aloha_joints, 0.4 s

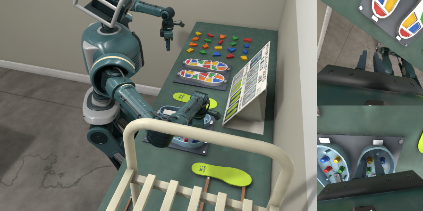R joints 76 60 -95 116 76 -78 65, 389 -247 872, 0 0 -100, -11 -99 0, 22. L joints 94 93 -96 129 88 -88 36, 309 380 973, 1 0 -100, 0 -100 0, 20. Torso joints 415. Base. Camera 190 -1176 1850, 3 76 -65, 100 -5 -2
[1.637, 1.627, -1.668, 2.254, 1.544, -1.544, 0.624, 0.18, 1.324, 1.040, -1.650, 2.029, 1.326, -1.368, 1.127, 0.20, 0.415, 0.000, 0.000, 0.000]

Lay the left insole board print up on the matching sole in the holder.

[1.636, 1.629, -1.669, 2.254, 1.544, -1.542, 0.623, 0.18, 1.349, 1.053, -1.628, 2.048, 1.355, -1.401, 1.126, 0.18, 0.415, 0.000, 0.000, 0.000]
